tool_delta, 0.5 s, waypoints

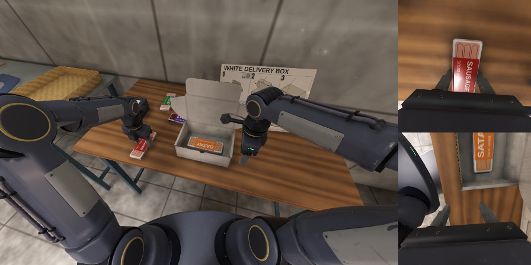R 160 449 282, 0 100 1, 25 -1 97, 71. L -264 565 406, 0 100 0, 96 0 -27, 58. Base. Head -3 50. Camera 579, 0 77 64, 100 0 0

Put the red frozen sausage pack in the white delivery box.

R493528471496500500465 L500500459500500510490 B500500500 E499500
